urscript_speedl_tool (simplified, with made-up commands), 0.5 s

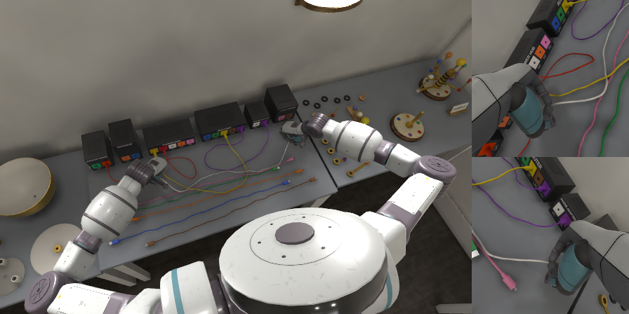R 357 1224 750, 18 98 0, -71 13 69, 0, tips 24 48 132, 27 68 135, 8 54 85. L -268 1222 529, -16 98 -9, -25 -12 -96, 0, tips 24 -48 133, 27 -69 135, 9 -54 86. Base. Camera 1269, 6 88 47, 100 -7 0

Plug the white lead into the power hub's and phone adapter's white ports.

right: speedl(in_tool([0.035, 0.087, -0.023, 0.01, -0.09, -0.70]), a=5)
right: rq_move(255)
right: set_thumb([0.000, 0.000, 0.000])
right: set_index([0.000, 0.000, 0.000])
right: set_middle([0.000, 0.000, 0.004])
left: speedl(in_tool([0.010, -0.083, -0.018, -0.03, -0.07, 0.64]), a=5)
left: rq_move(255)
left: set_thumb([0.000, 0.000, 0.000])
left: set_index([0.000, 0.000, 0.000])
left: set_middle([0.000, 0.000, 0.002])
set_base([0.000, 0.000, 0.000])
